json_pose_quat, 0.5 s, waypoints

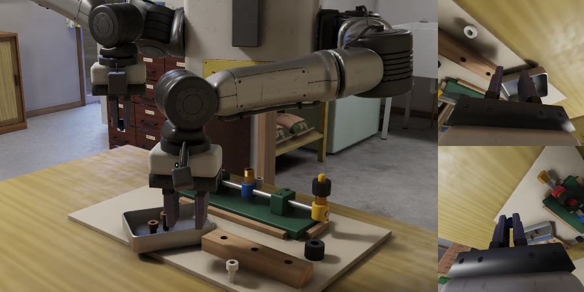R 387 -178 156, 0 0 -100, -33 95 0, 10. L 615 19 80, 0 0 -100, 8 -100 0, 30. Base. Camera 1335 248 417, -93 -23 -29, -24 97 0
{"right": {"position": [0.387, -0.178, 0.156], "rotation": [0.000, 0.165, -0.986, 0.001], "gripper": 0.010}, "left": {"position": [0.615, 0.019, 0.080], "rotation": [0.000, -0.999, -0.038, -0.001], "gripper": 0.030}, "base": [0.000, 0.000, 0.000]}

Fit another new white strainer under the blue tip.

{"right": {"position": [0.388, -0.179, 0.156], "rotation": [0.001, 0.165, -0.986, 0.001], "gripper": 0.009}, "left": {"position": [0.662, 0.096, 0.074], "rotation": [-0.001, -1.000, -0.024, 0.000]}}
